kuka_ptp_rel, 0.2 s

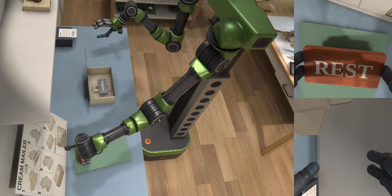R joints 18 -8 134 22 -94 -29, 548 -243 271, 93 32 -21, 20 7 98, 69, tips 0 -44 146, 12 43 147, -12 43 147. L joints 25 36 56 39 -97 79, 650 411 65, 5 3 -100, 21 -98 -2, 106, tips 0 62 145, 12 -61 147, -12 -61 147. Torso joints 713. Base. Camera 587 846 1313, -21 -50 -84, -98 14 17

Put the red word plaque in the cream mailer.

R: PTP_REL {A1 -0.04, A2 0.06, A3 -0.08, A4 -0.03, A5 0.01, A6 0.03}
R: GRIP(69.9)
L: PTP_REL {A1 -2.20, A2 -6.81, A3 12.88, A4 0.66, A5 -3.45, A6 3.84}
L: GRIP(90.7)
